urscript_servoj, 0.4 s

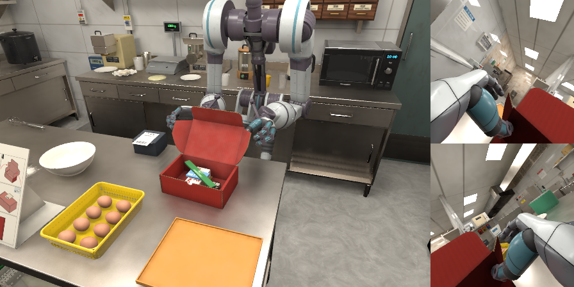R joints -2 12 -19 131 110 38 -45, 559 -138 973, 91 36 -18, 40 -85 33, 71, tips 21 12 153, 30 104 155, 6 104 154. L joints -5 4 -14 131 112 29 -51, 556 144 971, 91 -37 -18, -41 -85 -34, 71, tips 21 -12 153, 30 -104 155, 6 -104 155. Torso joints 504. Base. Camera 1443 409 1464, -79 -37 -49, -41 91 -2
servoj([-0.0278, 0.2036, -0.3368, 2.2813, 1.9262, 0.6605, -0.7912]) # right
rq_move(103) # right
set_thumb([0.021, 0.012, 0.153]) # right
set_index([0.030, 0.104, 0.155]) # right
set_middle([0.006, 0.104, 0.154]) # right
servoj([-0.0815, 0.0733, -0.2383, 2.2847, 1.9544, 0.5045, -0.8862]) # left
rq_move(103) # left
set_thumb([0.021, -0.012, 0.153]) # left
set_index([0.030, -0.104, 0.155]) # left
set_middle([0.006, -0.104, 0.155]) # left
set_torso([0.504])
set_base([0.000, 0.000, 0.0000])

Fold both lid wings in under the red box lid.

servoj([0.0542, 0.3438, -0.4065, 2.2788, 2.0651, 0.6532, -0.8367]) # right
rq_move(121) # right
set_thumb([0.021, 0.013, 0.153]) # right
set_index([0.030, 0.097, 0.155]) # right
set_middle([0.006, 0.096, 0.154]) # right
servoj([0.0082, 0.2679, -0.3473, 2.2832, 2.0730, 0.5805, -0.8935]) # left
rq_move(134) # left
set_thumb([0.021, -0.019, 0.153]) # left
set_index([0.030, -0.097, 0.155]) # left
set_middle([0.006, -0.095, 0.155]) # left
set_base([0.000, 0.000, -0.0001])
